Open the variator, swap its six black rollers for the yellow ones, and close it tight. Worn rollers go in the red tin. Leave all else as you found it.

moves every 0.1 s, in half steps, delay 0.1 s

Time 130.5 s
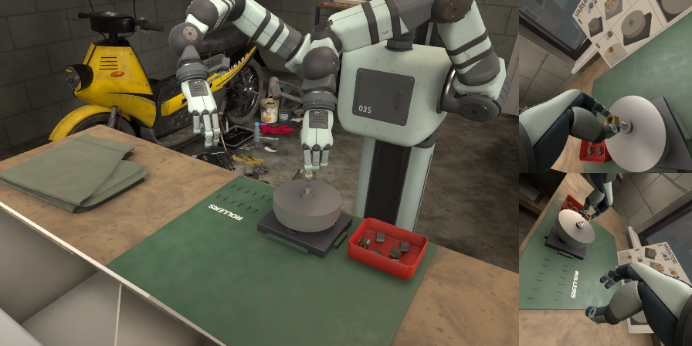C529 R471593445500600501535501406045t512510604i520568605m505568605r492534555e479537535 L522597419500600499508501600006t513474604i513447605m506462553r491464547e585524453

L506510500502500500500
L506510500
L506510500
L506510500
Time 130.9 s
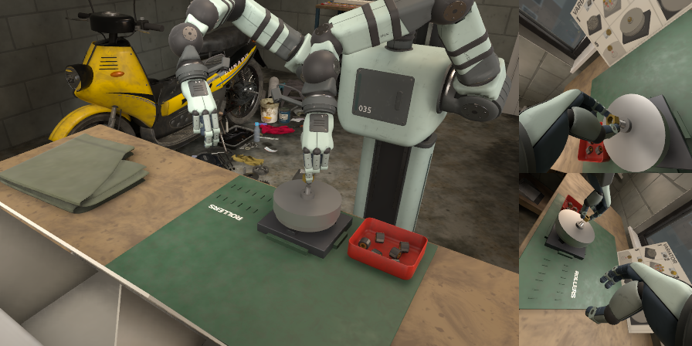C529 R471593445500600501534501406045t512510604i520568605m505568605r492534555e479537535 L522599419500600500508500600006t513474604i513447605m506462553r491464547e585525452

L504510500500500502500
L504510500
L502510502
L502510502
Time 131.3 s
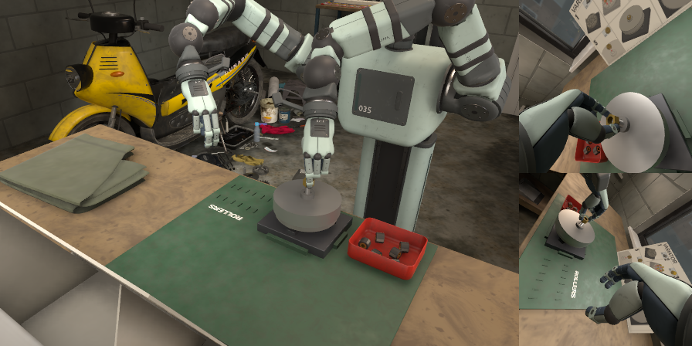C529 R471593445500600501534501406045t512510604i520568605m505568605r492534555e479537535 L522602419499600500508500600006t513474604i513447605m506462553r491464547e585525450

L502510502
L504510500
L504508500
hold
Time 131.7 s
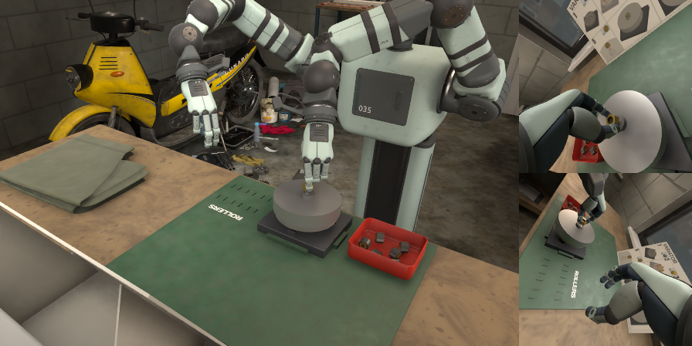C529 R471593445500600501534501406045t512510604i520568605m505568605r492534555e479537535 L522604419499600500508500600006t513474604i513447605m506462553r491464547e584526450

hold
L502500500500546500500
L502502502500594500500e581480432
L506500502502614502500
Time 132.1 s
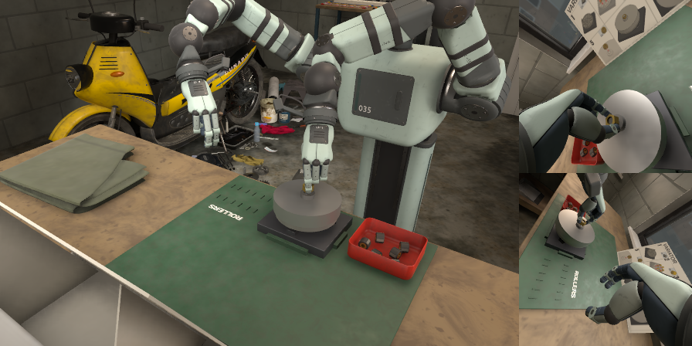C529 R471593445500600500535501406045t512510604i520568605m505568605r492534555e479537535 L522604419500600500520500598006t513474604i513448605m506462553r491464547e586525448

L504502502500608502500t500489497i502510497
L502502502500570502500t500497499i501504499
L502500504t499501500i500501500
Li500500499
